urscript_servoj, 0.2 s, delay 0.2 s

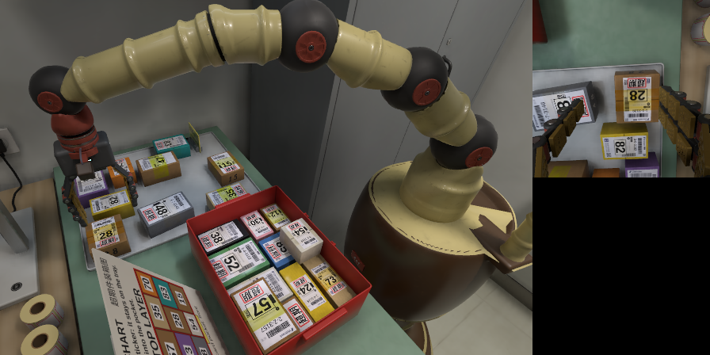R joints 13 50 11 48 0 72 67, 806 -175 152, -1 0 -100, 98 17 -1, 94. Torso joints 157. Base. Camera 657 395 672, -28 -71 -65, -94 33 5
servoj([0.2234, 0.8714, 0.1850, 0.8341, 0.0017, 1.2574, 1.1714])
rq_move(73)
set_torso([0.157])
set_base([0.000, 0.000, 0.0000])

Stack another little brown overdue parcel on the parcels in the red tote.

servoj([0.2440, 1.0413, 0.1323, 0.6780, -0.0004, 1.2801, 1.1606])
set_base([0.000, 0.000, -0.0001])
